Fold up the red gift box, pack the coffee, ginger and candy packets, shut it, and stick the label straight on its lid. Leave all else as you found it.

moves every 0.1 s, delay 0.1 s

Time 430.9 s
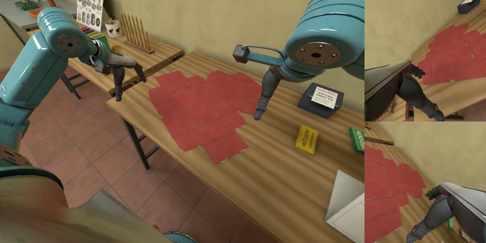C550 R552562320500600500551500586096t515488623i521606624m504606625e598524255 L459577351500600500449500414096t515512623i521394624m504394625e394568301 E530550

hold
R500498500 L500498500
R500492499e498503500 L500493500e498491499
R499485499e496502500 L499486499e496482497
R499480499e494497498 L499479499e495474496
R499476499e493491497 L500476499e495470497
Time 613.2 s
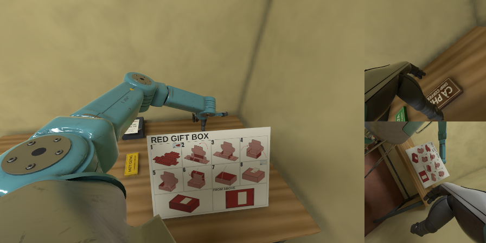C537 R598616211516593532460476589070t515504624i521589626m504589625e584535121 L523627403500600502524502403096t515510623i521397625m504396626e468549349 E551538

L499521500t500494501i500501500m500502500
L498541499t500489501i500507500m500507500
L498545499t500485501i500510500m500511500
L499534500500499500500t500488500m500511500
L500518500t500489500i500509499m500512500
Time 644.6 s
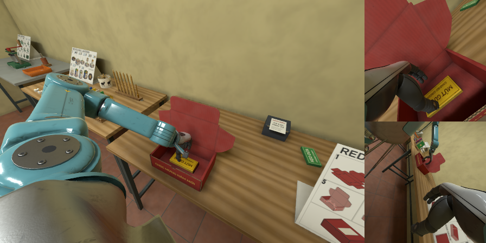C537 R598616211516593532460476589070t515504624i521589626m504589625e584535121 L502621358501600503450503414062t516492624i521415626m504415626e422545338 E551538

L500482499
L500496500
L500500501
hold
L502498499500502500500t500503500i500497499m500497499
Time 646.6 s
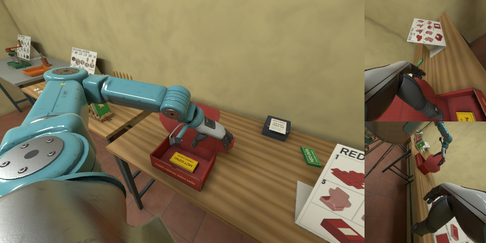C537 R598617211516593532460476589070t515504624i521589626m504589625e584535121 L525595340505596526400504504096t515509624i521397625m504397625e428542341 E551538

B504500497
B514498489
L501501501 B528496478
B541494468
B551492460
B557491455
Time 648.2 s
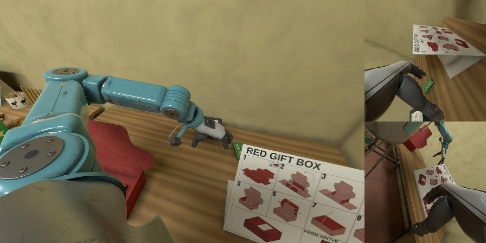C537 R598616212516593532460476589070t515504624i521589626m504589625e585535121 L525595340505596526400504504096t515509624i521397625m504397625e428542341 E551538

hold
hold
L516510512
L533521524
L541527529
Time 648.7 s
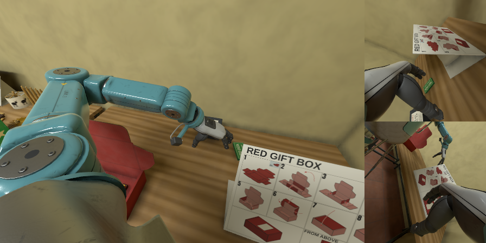C537 R598616212516593532460476589070t515504624i521589626m504589625e585535121 L529598343505596526400504504096t515509624i521397625m504397625e435543345 E551538

L541526529
L540525529
L541525530e544507508
L541526530
L541525530
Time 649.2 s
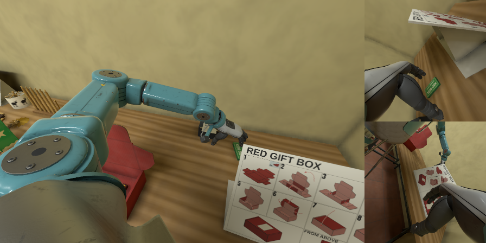C537 R598617211516593532460477589070t515504624i521589626m504589625e584535121 L550611358504597525400503504096t515509624i521397625m504397625e457547349 E551538

L540526530
L541526530
L541526530
L539523528
L525515518
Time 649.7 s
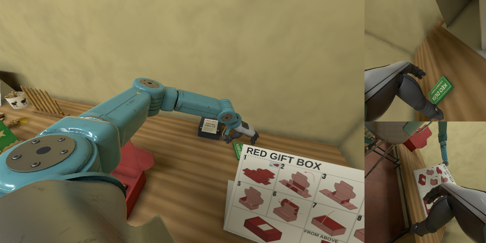C537 R598617211516593532460477589070t515504624i521589626m504589625e584535121 L571625374504597525400503504096t515509624i521397625m504397625e482556346 E551538

hold
hold
hold
hold
hold
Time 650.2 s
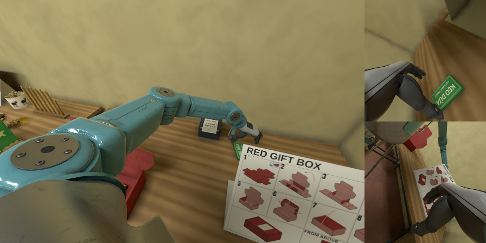C537 R598617211516593532460476589070t515504624i521589626m504589625e584535121 L575627377505597526400504504096t515509624i521397625m504397625e486558344 E551538

hold
L499500500
hold
hold
L500500499
hold
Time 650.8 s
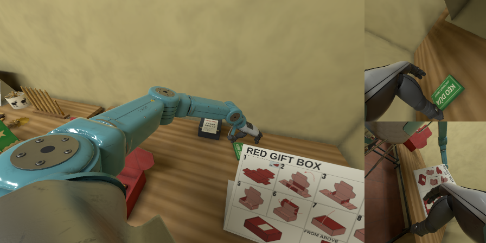C537 R598617211516593532460476589070t515504624i521589626m504589625e584535121 L575627377505596526400504504096t515509624i521397625m504397625e485558344 E551538

hold
L500521501t500491501i500506500m500506500
L500541502t500485501i500512500m500512500e513522489
L499546501t500486501i500512500m500512500
L500534501t500488500i500511500m500512500
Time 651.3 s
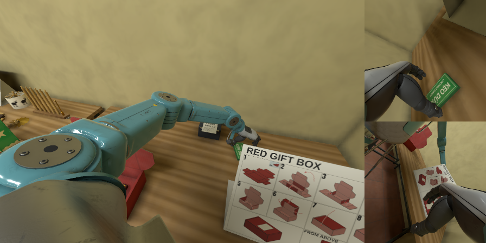C537 R598617211516593532460476589070t515504624i521589626m504589625e584535121 L575640377505597525400504504074t516497625i521408625m504407625e489565341 E551538

L500519500t500489500i500512500m500512500
Lt500488500i500512500m500512500
Lt500488500i500512500m500512500
Lt501489500i500511500m500511500
Lt501501500i500501500m499500500
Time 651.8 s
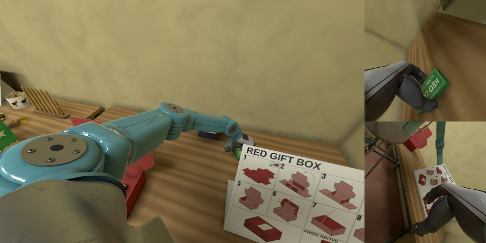C537 R598617212516593532460476589070t515504624i521589626m504589625e584535121 L575644377504596526400504504052t514489625i521422626m505422625e491568339 E551538

Lt502489499i500505499m500501499
Lt502477496i499511497m500504498
Lt503469494i499517496m500508498
hold
Lt504469494i500520496m500511498
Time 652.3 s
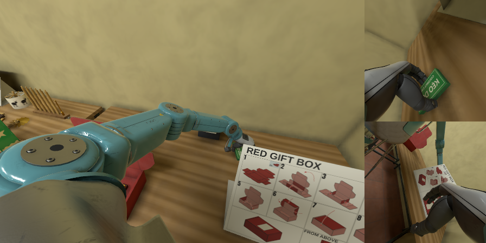C537 R598617212516593532460476589070t515504624i521589626m504589625e584535121 L575644377504596526400504504049t514488624i522424625m504423625e491568339 E551538

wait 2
Li499519496
L499502499
L499501499
L500498500
L500490500
L500479500
L499467500
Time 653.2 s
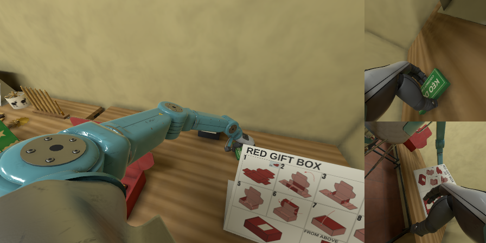C537 R598617211516593532460476589070t515504624i521589626m504589625e584535121 L575640377505596526400504504049t515488624i521424625m504423625e489565341 E551538

L500462500
L500474500
L500490499
hold
hold
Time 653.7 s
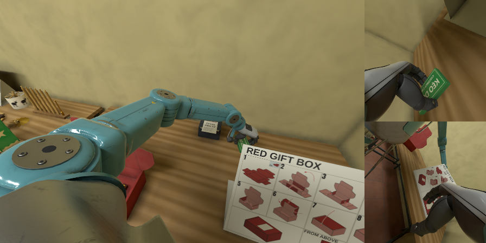C537 R598617211516593532460476589070t515504624i521589626m504589625e584535121 L575630377505596526400504504049t515488625i521424625m504423625e486559344 E551538

L488483491e482482509
L476467482t502468493e463470515
L468459477e454469514
L468460476
L469459476
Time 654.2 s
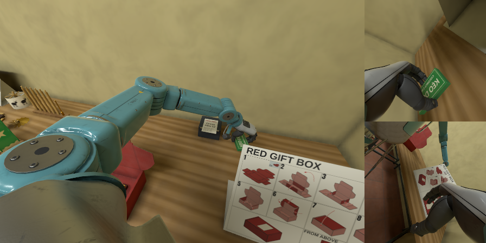C537 R598617212516593532460476589070t515504624i521589626m504589625e585535121 L566617370505596526400504504049t514488624i521424625m504423625e470548349 E551538

L469459476
L469459476
L469460477
L469460477
L469460476t502469493
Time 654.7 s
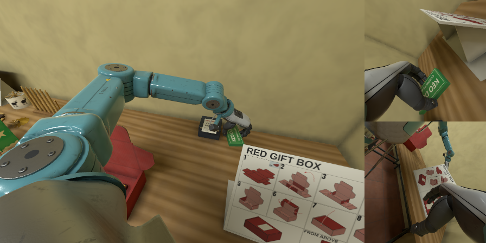C537 R598617212516593532460476589070t515504624i521589626m504589625e584535121 L548594357505596526400504504049t514487624i521424625m504423625e450540349 E551538

L469459476
L469459476
L469459477
L469459477
L469459477
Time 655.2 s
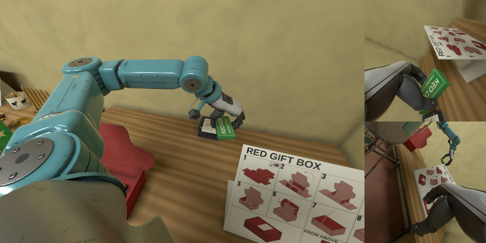C537 R598617212516593532460476589070t515504624i521589626m504589625e584535121 L532573344505596526400505504049t514487624i521424625m504423625e435537344 E551538

L471462478
L481476485
L492491494
hold
hold
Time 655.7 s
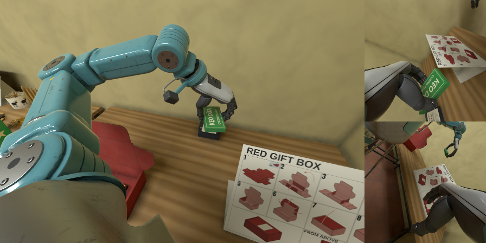C537 R598617212516593532460476589070t515504624i521589626m504589625e584535121 L524563338505596526400504504049t514487624i521424625m504423625e429536342 E551538

hold
B497501502
Lt501470494 B488502507
B476504514
B464506521
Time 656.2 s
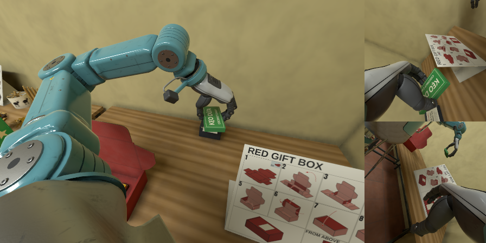C537 R597617211516593532460476589070t515504624i521589626m504589625e584535120 L524563338504597526400503504049t514487624i521424625m504423625e428535341 E551538

B454507528
B446508533
B441509536
B438509537
B438509537
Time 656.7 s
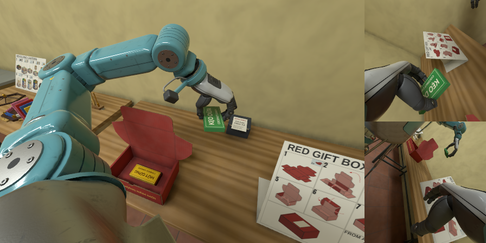C537 R598617211516593532460477589070t515504624i521589626m504589625e585535121 L524563338505596526400504504049t513487624i521424625m504423625e429535342 E551538

B441508536
B446508534
B453507529
B462506523
B473504516
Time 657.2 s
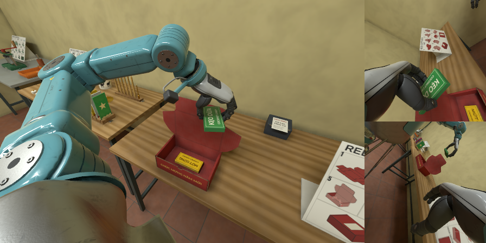C537 R598617212517593532460477589070t515504624i521589626m504589625e585535121 L524563338505596526400504504049t513487624i521424625m504423625e430536342 E551538

B485503509
hold
hold
hold
hold
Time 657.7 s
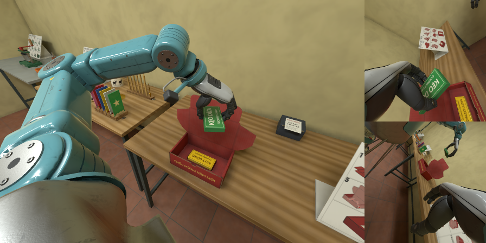C537 R598617211516593532460476589070t515504624i521589626m504589625e584535121 L524563338505597526400504504049t513487624i521424625m504423625e429535342 E551538

hold
hold
hold
hold
L499520509500506500500
L499541518500511500500m501511497
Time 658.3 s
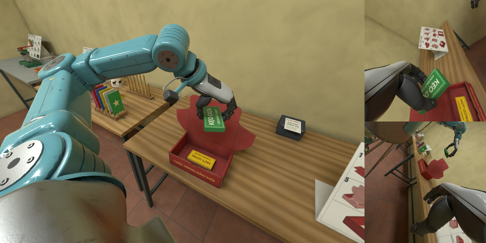C537 R598617212516593532460476589070t515504624i521589626m504589625e584535121 L524563339505596526400504505049t513487624i521424625m504423625e428536341 E551538

L498552523500513500500t503469494
L498551522500514500500
L499551522500514500500
L499551522500514500500
L499551522500514500500
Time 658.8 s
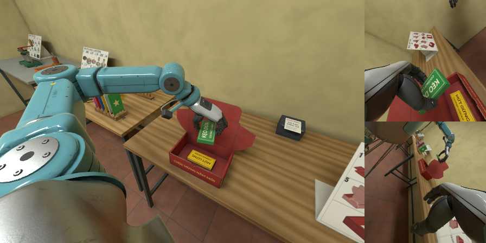C537 R598617212516593532460476589070t515504624i521589626m504589625e584535121 L523590350511597523404504529049t513488624i521424625m505423625e425542340 E551538

L498551522500514500500
L498550522501514499500
L499547521501513499500
L500530513501508500500
L500511505
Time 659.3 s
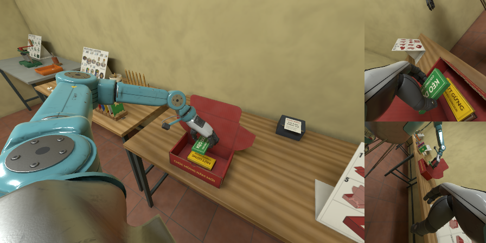C537 R598617211516593532460477589070t515504624i521589626m504589625e584535120 L523616361517597520414504551049t513488625i521424625m505423625e433546343 E551538

hold
hold
hold
hold
hold
